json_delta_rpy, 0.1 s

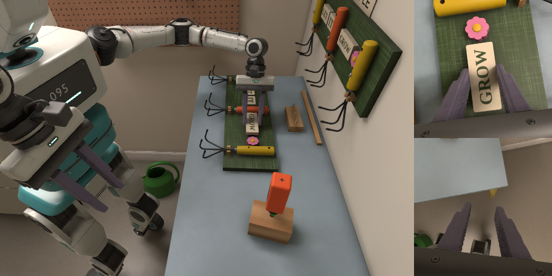R 376 -136 1134, 33 11 -94, 5 -99 -10, 40. L 500 410 908, 14 -39 -91, -93 -36 1, 42. Base. Camera 676 -282 1545, -33 62 -71, 90 43 -5

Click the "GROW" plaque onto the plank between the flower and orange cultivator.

{"left": {"position": {"x": -0.6, "y": -0.4, "z": -4.3}, "grip": 0.25}}
